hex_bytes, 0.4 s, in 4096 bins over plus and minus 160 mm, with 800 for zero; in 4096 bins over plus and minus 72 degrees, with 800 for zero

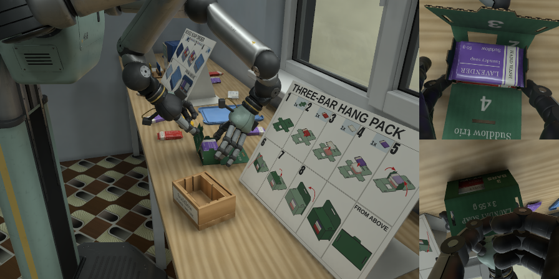R -45 418 954, 62 75 22, -15 -16 98, 0, tips 0 0 145, 23 11 108, 0 11 108, -23 11 108. L 25 481 966, -61 78 -12, -18 1 98, 88, tips 0 51 145, 23 -77 145, 0 -55 148, -23 -77 145. Base. Camera 515, 0 43 90, 100 0 0

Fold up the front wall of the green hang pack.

807802801800800800FFF8008008008008008008008008008008008007FE7FB8008008008006B9800800800800800800800800800800800800800800800
